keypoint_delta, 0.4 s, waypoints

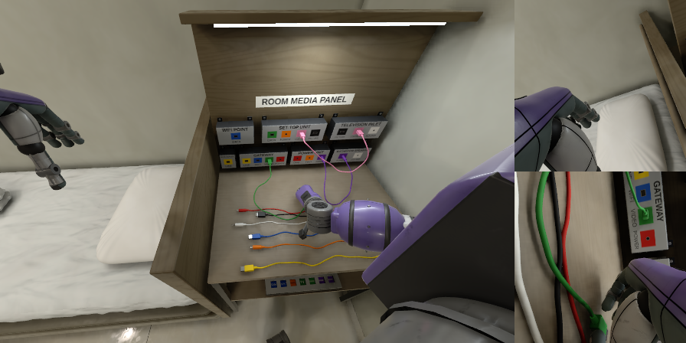R 217 572 396, 56 74 38, -51 -5 86, 15, tips 17 26 106, 17 68 107, 6 43 74, -10 40 66. L -321 190 217, 0 100 0, 45 0 -89, 96, tips 15 12 123, 21 -106 124, 4 -106 125, -13 -107 122. Base. Head -27 46. Camera 1377, 0 72 70, 100 0 0

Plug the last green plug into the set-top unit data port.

R501505498503499497498499505t500500500i499500500m500500500r500500500 L500500500 B500500500
